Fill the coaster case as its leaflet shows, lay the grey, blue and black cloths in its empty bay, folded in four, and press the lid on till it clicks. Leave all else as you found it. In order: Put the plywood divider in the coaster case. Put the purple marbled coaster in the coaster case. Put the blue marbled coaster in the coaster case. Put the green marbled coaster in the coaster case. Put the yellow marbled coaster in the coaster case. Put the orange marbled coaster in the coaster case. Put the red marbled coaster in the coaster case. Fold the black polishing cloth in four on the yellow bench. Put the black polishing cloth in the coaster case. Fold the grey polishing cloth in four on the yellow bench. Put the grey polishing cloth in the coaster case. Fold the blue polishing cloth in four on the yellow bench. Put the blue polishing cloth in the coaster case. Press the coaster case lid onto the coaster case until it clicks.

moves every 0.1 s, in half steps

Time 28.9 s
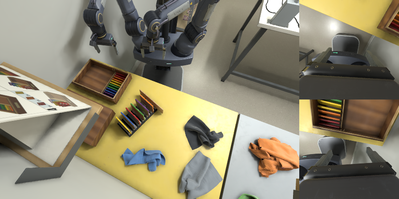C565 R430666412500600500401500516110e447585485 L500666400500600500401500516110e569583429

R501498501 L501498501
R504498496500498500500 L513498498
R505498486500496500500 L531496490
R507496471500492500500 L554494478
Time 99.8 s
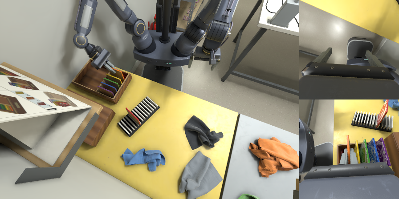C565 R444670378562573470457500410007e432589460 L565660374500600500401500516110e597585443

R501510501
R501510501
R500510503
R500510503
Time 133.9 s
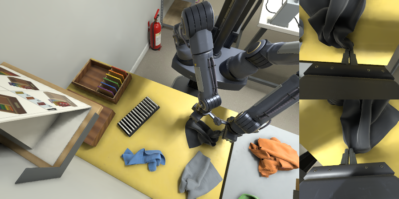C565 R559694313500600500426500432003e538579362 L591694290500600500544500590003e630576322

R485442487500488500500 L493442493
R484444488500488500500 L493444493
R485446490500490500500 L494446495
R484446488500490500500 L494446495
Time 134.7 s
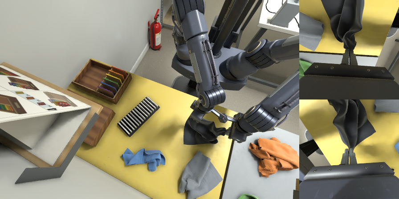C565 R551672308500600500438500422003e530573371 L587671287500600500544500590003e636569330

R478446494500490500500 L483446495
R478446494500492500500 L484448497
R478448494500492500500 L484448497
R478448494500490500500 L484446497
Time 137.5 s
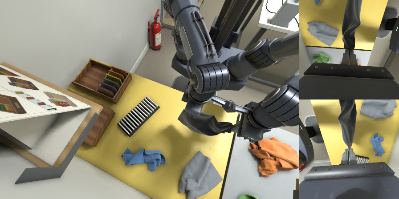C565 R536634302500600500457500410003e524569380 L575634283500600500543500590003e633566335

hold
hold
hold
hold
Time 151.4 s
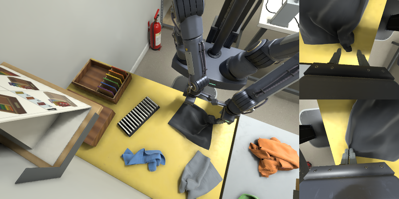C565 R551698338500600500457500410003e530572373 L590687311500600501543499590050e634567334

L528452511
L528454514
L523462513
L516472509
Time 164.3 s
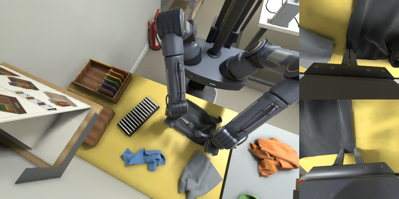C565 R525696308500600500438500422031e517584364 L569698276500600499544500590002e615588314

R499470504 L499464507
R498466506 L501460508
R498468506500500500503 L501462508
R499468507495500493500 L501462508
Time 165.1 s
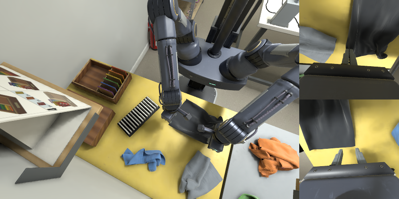C565 R524684310511599492440500420040e510577376 L568683279500600499544501590002e619580320

R498468509488494484504 L501464508
R498468509486494482500 L499460507
R501470508486496482500 L499462507
R499474507489496485500 L499468507
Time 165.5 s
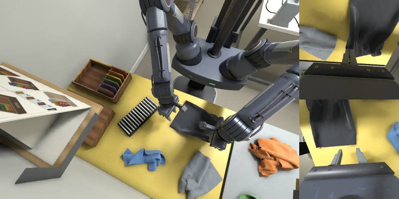C565 R523677312525595483443500418044e503576384 L568675280500600499544501590002e621577323

R500480506492496491500 L500478506
R500488503497498495500 L500488503
hold
hold
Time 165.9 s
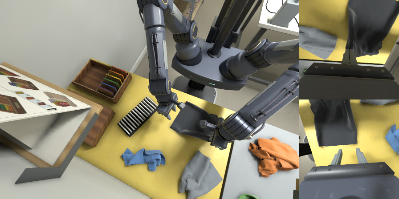C565 R523675312528594481444500417044e501575387 L568673281500600499544500590002e622576324

hold
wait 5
R501498501497500495500 L500488506500500503500
R504496501494498492500 L499474510503500505500
R506492502491498486500 L495458517503500508500
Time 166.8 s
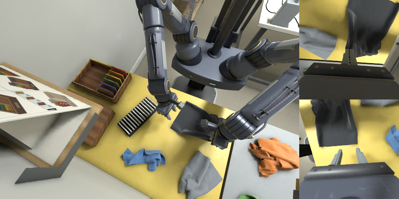C565 R523675312531593480445500417044e500576388 L568671281498600500544501590002e623575324

R508490499489498482500 L493448520505500510500
R507490501487498478500e471516517 L491442522506500511500
R509490502487496478503 L491442522506500511500
R508490499487496478500 L491442522506500511500
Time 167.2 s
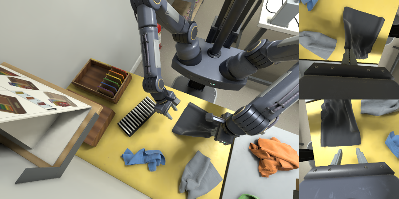C565 R525673312544586473446501416044e494578392 L566660285491600504544500590002e628571328

R508488499487496478500 L491442522506500511500
R507488501487498478500 L491442522506500511500
R509488502487498478500 L493442523505500510500
R507490501487498478500 L493440523505500510500
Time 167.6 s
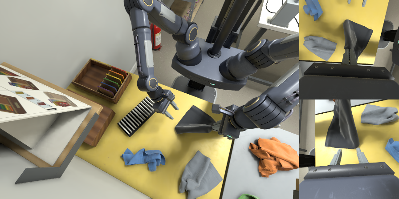C565 R526671312557575467448502414047e487583396 L564648290484598508544500590002e633568332

R508490499489496479500 L491442522506500511500
R508488499489496479500 L493442520505500512500
R507488501486496480500 L494442519505500512500
R507486501486498480500 L495438517506500511500
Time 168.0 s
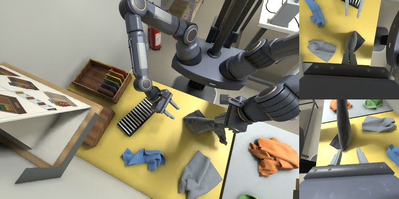C565 R528669311568563463451502413047e481590399 L562636294476596511544500590002e637566335

R507488501487498478500 L497438513506500511500
R507488501487496478500 L498440509506500511500
R506488502487496478503 L498438509505500512500
R507486501489498479500 L499438510505500512500
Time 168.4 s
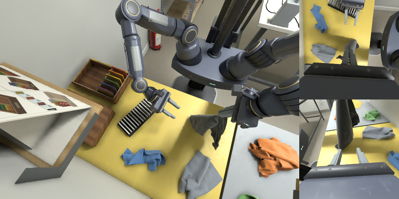C565 R529667311578548459453501412047e474598402 L561623296468594515544500590002e640565338

R509486502487498478500 L499438510506500511500
R506488502487496478500 L499438510506500511500
R506488502487496478500 L496438510506500511500
R506486502487496478500 L498438511505500512500
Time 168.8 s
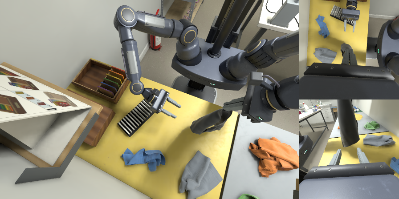C565 R530665312584534458455501411050e469607404 L561612297462590519544500590002e641564339

R506486502487498481500 L499442510505500510500
R503490503490498484500 L501450508503500508500
R504492501492498488500 L499462507503500508500
L502478504
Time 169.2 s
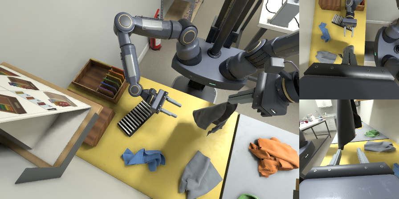C565 R530662312589518457457500410050e466615405 L560601299455587522544500590002e642564340

hold
R503498503
hold
R501498501
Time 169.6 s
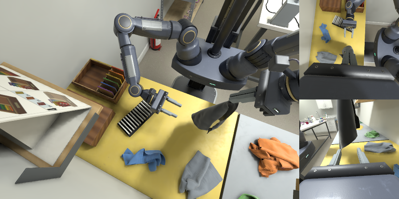C565 R531662312589518457457500410050e466615405 L560600299454586522544500590002e642564340

hold
hold
hold
hold
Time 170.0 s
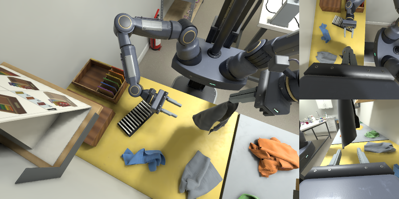C565 R530662312589518457457500410050e466615405 L560600299454586522544500590002e642564340

hold
hold
hold
hold
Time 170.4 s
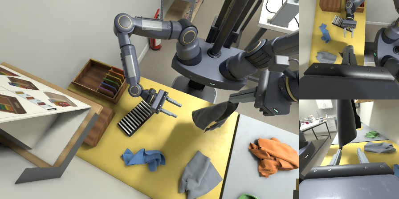C565 R530662312589518457457500410050e466615405 L560600299455586522544500590002e642564340

hold
hold
hold
hold
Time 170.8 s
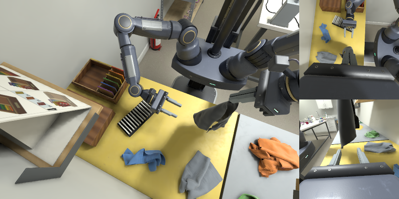C565 R530662312589518457457500410050e466615405 L560600299455586522544500590002e642564340

hold
hold
hold
hold
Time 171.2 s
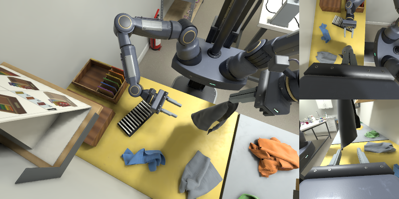C565 R530662312589518457457500410050e466615405 L560600299455586522544500590002e642564340

hold
hold
hold
hold
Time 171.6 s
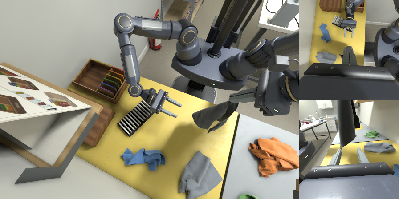C565 R530662312589518457457500410050e466615405 L560600299455586522544500590002e642564340

hold
hold
hold
hold
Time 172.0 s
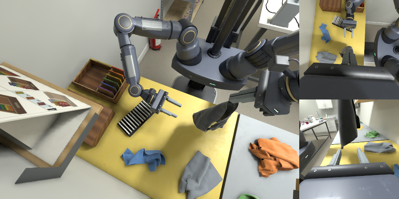C565 R530662312589518457457500410050e466615405 L560600299455586522544500590002e642564340

hold
hold
hold
hold
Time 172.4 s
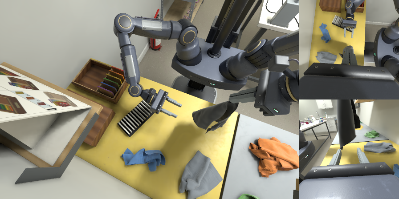C565 R530662312589518457457500410050e466615405 L560600299455586522544500590002e642564340

hold
hold
hold
hold
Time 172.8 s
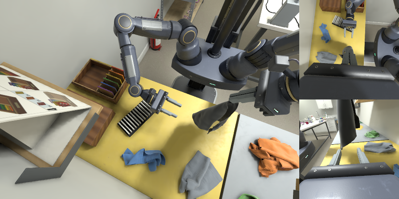C565 R530662312589518457457500410050e466615405 L560600299455586522544500590002e642564340

hold
hold
hold
hold
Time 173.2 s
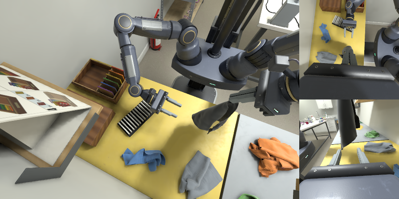C565 R530662312589518457457500410050e466615405 L560600299455586522544500590002e642564340

hold
hold
hold
hold
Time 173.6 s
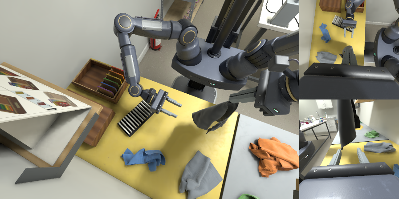C565 R530662312589518457457500410050e466615405 L560600299455586522544500590002e642564340

hold
hold
hold
hold
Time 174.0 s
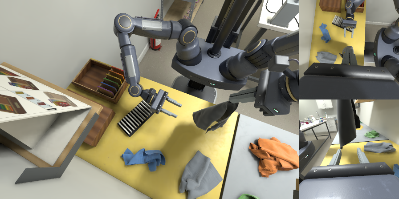C565 R530662312589518457457500410050e466615405 L560600299455586522544500590002e642564340

hold
hold
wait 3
R504496501 L502500504500504500500
R507494501500498497500 L503498505500510500500
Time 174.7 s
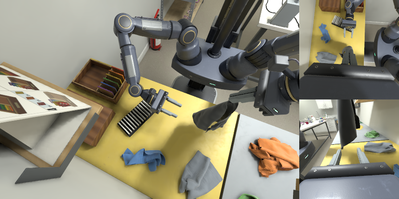C565 R531662312589517457457500410050e466615405 L560600299455586523545500589002e642564340

R508490499498496496500 L505498510500516500500
R508488499498496496497 L506498511500522500500
R511486499500494497500 L508500512500524500500
R511488499500494497500 L508500512500524500500
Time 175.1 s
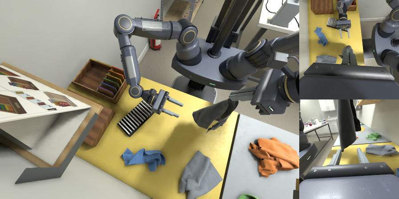C565 R533660311591515461460501408050e466616404 L561600301459586529558500581002e641565337

R511488499497496497500 L508498512500524500500
R510488501497496497496 L508498512500526500500
R510488501498496496500 L506500511500524500500
R511486499500494497500 L506500511500524500500
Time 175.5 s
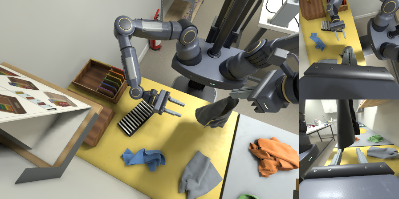C565 R534658311592512463463500407046e466617402 L562600303465586536572500570002e639567335

R511486499500494497500 L508500512500524500500
R511486499498496496500 L508498512500524500500
R510488501498496496500 L508498512500524500500
R508488499497496497497 L506498511500524500500
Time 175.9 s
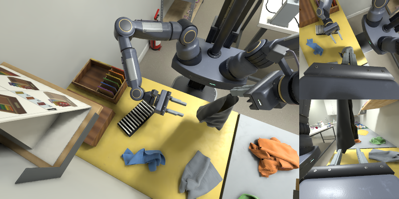C565 R536655311594509466466501406046e466617400 L563600305472586542583500556002e636568333

R510488498499494499500 L508498512500524500500
R511488499498494496500 L508500512500524500500
R513488501498494496500 L508500512500524500500
R510486501498496496500 L508498512500524500500
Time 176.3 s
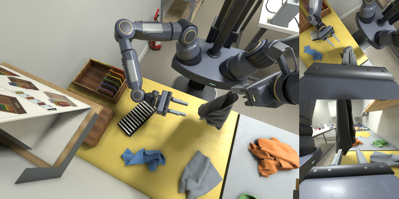C565 R538653310595507470470500405043e467618398 L564600308479586546591500541002e634569331

R511486499500496497500 L507498514500526500500
R510488501500496497500 L508498512500524500500
R511488499498496496500 L506500508499516501500e487498502
R510488498498496496497 L506500505500508503500e492494506
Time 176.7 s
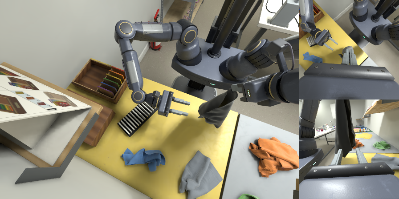C565 R540651310596504473473500404043e467618397 L565600309485586548596501528002e632570330

R507492501499496499500
hold
R501498501 L501498501
hold
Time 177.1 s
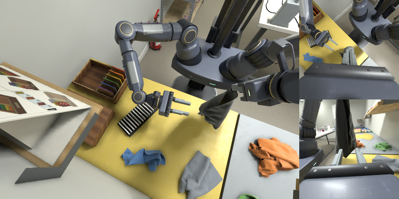C565 R540650310597504474474500403040e467618396 L565600309485586549596501528002e631569331

hold
hold
hold
hold
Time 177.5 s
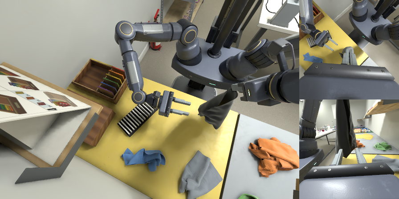C565 R540650310597504474474500403040e467618396 L565600309485586549596501528002e631569331

hold
hold
hold
hold
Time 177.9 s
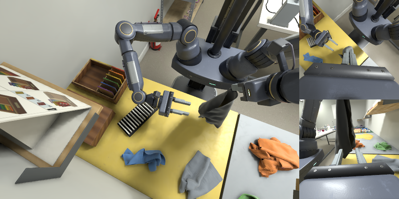C565 R540650310597504474474500403040e467618396 L565600309485586549596501528002e631569331

hold
hold
hold
hold
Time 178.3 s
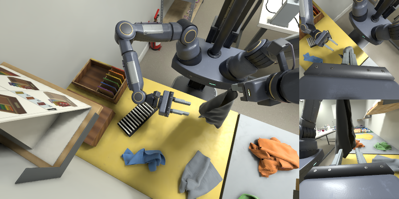C565 R540650310597504474474500403040e467618396 L565600309485586549596501528002e631569331

hold
hold
hold
hold
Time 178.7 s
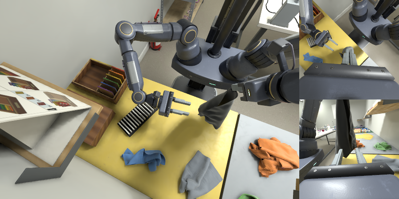C565 R540650310597504474474500403040e467618396 L565600309485586549596501528002e631569331

hold
hold
hold
hold
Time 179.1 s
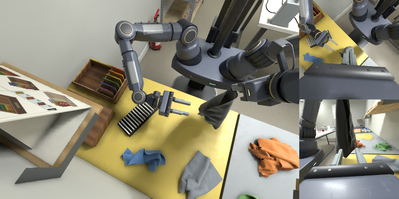C565 R540650310597504474474500403040e467618396 L565600309485586549596501528002e631569331

hold
hold
hold
hold
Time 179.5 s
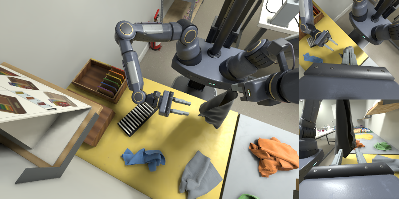C565 R540650310597504474474500403040e467618396 L565600309485586549596501528002e631569331

hold
hold
hold
hold
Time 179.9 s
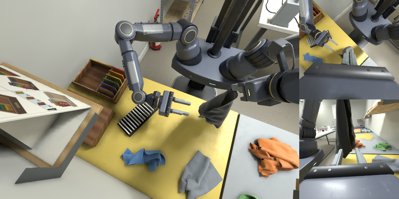C565 R540650310597504474474500403040e467618396 L565600309485586549596501528002e631569331

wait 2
R501498501500500500497
R504498496500498500500
R506498490500496500500
R510498482500492500500
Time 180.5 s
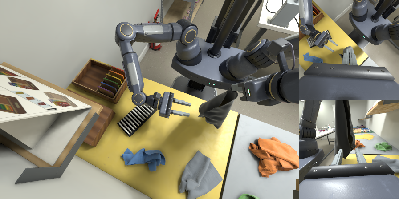C565 R541650309597504475475500403040e468619394 L565600309485586549596501528002e631569331

R511498478500490500500
R513496477500490500490
R513496477500490500486
R514498478499490501500
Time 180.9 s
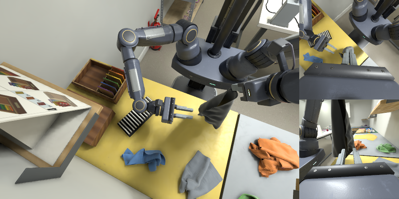C565 R543649303599503484483500401023e470621386 L565600309485586549596501528002e631569331

R517498481500492500500
R523498489500496500500
R529498494
R531498498
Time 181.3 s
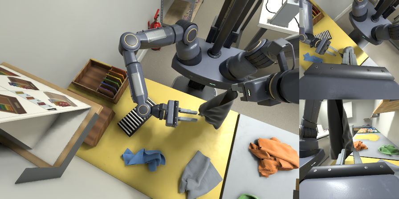C565 R548649301599504486486500401023e473622381 L565600309485586549596501528002e631569331

R531500498
R525500498
R520500499
hold
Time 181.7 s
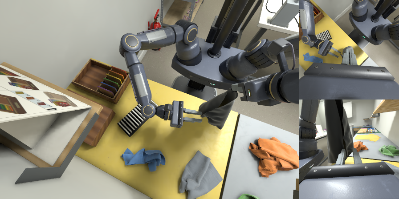C565 R552650300599504486486500401023e474622380 L565600309485586549596501528002e631569331

R504498501
hold
hold
hold
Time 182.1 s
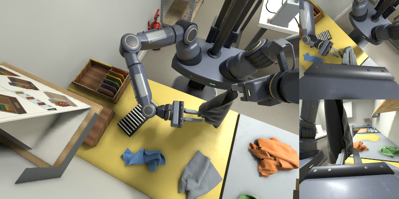C565 R553650300599504486486500401023e474622379 L565600309485586549596501528002e631569331

hold
hold
hold
hold
